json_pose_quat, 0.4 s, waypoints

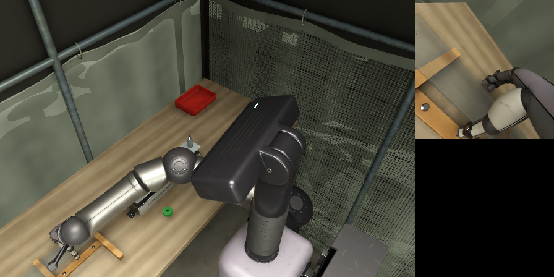R 543 201 28, 0 0 -100, 100 0 0, 71, tips 12 -3 104, 20 81 106, 5 81 105, -8 34 52. Base. Camera -95 355 977, 44 -55 -71, -79 -62 -1
{"arm": {"position": [0.543, 0.201, 0.028], "rotation": [0.000, -0.708, -0.706, -0.001], "gripper": 0.071, "thumb": [0.012, -0.003, 0.104], "index": [0.020, 0.081, 0.106], "middle": [0.005, 0.081, 0.105], "ring": [-0.008, 0.034, 0.052]}, "base": [0.000, 0.000, 0.000]}

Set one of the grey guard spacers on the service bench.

{"arm": {"position": [0.543, 0.200, 0.034], "rotation": [0.000, -0.709, -0.706, -0.002], "gripper": 0.067, "thumb": [0.012, 0.000, 0.104], "index": [0.020, 0.080, 0.106], "middle": [0.005, 0.080, 0.105], "ring": [-0.008, 0.034, 0.056]}}
